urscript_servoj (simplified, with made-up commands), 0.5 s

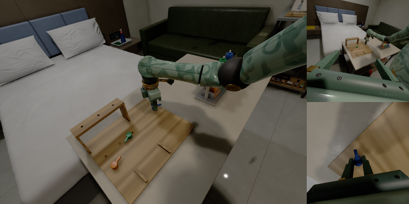R joints 11 36 23 68 64 -111 -6, 343 -597 50, 1 -1 -100, -19 98 -1, 24. L joints 38 51 -25 125 -93 69 -54, 395 108 425, 14 -93 -35, -99 -13 -6, 110. Torso joints 435. Base. Camera 350 -117 509, -1 -74 -67, -99 12 -12
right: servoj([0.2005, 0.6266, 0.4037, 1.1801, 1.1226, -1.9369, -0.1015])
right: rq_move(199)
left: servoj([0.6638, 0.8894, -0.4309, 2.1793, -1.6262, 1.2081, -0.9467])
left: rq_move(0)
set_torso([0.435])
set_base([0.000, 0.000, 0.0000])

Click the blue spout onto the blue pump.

right: servoj([0.0239, 0.6594, 0.7008, 1.4842, 1.4313, -2.3806, 0.3054])
right: rq_move(254)
left: servoj([0.6667, 0.8896, -0.4301, 2.1810, -1.6266, 1.2090, -0.9430])
set_torso([0.434])
set_base([0.000, 0.000, 0.0001])
